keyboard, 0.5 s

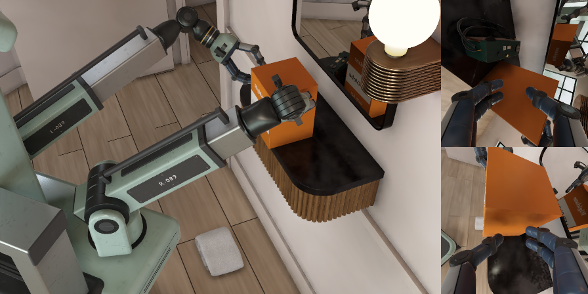R 148 924 1045, 14 71 69, 88 -41 25, 36, tips 0 -27 146, 12 26 147, -12 26 146. L 68 950 1249, 79 52 -32, 54 -84 -1, 36, tips 0 27 146, 12 -26 147, -12 -26 147. Camera 2146, -3 71 71, 100 4 0

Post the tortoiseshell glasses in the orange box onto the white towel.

R> f6 w2 i1 e1 j2 L> d9 r3 s7 k1 q1 l1
